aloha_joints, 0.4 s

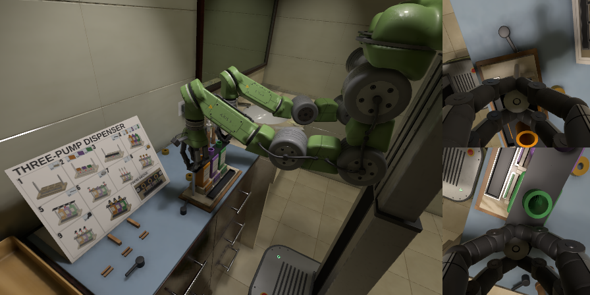R joints -25 3 68 43 118 150 119, 511 6 179, 0 1 -100, 91 41 0, 0, tips 19 -7 146, 18 5 146, -18 6 146, -18 -5 146. L joints 6 -12 82 43 63 -151 -137, 509 242 178, -1 0 -100, 97 -24 -1, 0, tips 19 5 145, 18 -7 146, -18 -5 146, -18 7 146. Torso joints 761. Base. Camera 150 773 650, 37 -77 -52, -87 -48 8
[0.099, -0.208, 1.438, 0.758, 1.094, -2.641, -2.391, 0.00, 0.019, 0.005, 0.145, 0.018, -0.007, 0.146, -0.018, -0.005, 0.146, -0.018, 0.007, 0.146, -0.438, 0.051, 1.194, 0.746, 2.063, 2.627, 2.072, 0.00, 0.019, -0.007, 0.146, 0.018, 0.005, 0.146, -0.018, 0.006, 0.146, -0.018, -0.005, 0.146, 0.761, 0.000, 0.000, 0.000]

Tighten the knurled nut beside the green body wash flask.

[0.102, -0.179, 1.346, 0.862, 1.183, -2.738, -2.924, 0.00, 0.018, -0.001, 0.142, 0.018, 0.006, 0.140, -0.018, 0.007, 0.141, -0.018, -0.006, 0.141, -0.442, 0.106, 1.026, 0.922, 1.895, 2.809, 2.797, 0.00, 0.019, 0.001, 0.143, 0.018, -0.007, 0.140, -0.018, -0.008, 0.140, -0.018, 0.006, 0.141, 0.762, 0.000, 0.000, 0.000]
